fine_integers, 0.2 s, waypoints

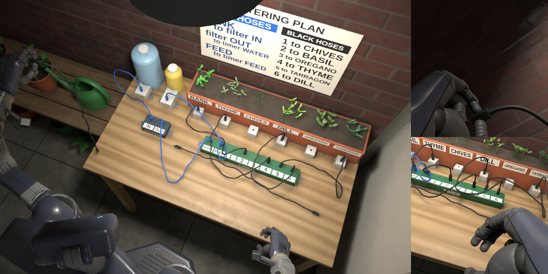R 356 -371 1042, -1 42 -91, 100 3 0, 29, tips 15 25 124, 24 69 126, 6 69 125, -10 40 66, -21 39 60. L 410 423 1505, 90 9 -43, -43 -9 -90, 1, tips 17 -35 106, 19 -57 108, 6 -46 62, -10 -43 56, -22 -42 51. Base. Camera 76 -327 2372, 36 22 -91, 48 -87 -2
35616,-37126,104167,-19455,-20086,-4316,2892,1483,2480,12442,2392,6864,12564,586,6882,12487,-993,4009,6631,-2126,3882,5964,40953,42290,150475,-16345,14043,-9294,140,1696,-3463,10585,1852,-5651,10769,649,-4554,6238,-1008,-4310,5600,-2168,-4157,5117,0,0,0

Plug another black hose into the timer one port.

35632,-37126,104192,-19449,-20083,-4311,2844,1491,2483,12446,2388,6860,12565,583,6806,12494,-997,4011,6591,-2083,3884,5990,41600,41757,153388,-15967,13724,-9583,0,1903,-4062,10386,2052,-4951,10369,651,-4556,6231,-1021,-4339,5577,-2095,-4077,5171,4,0,0
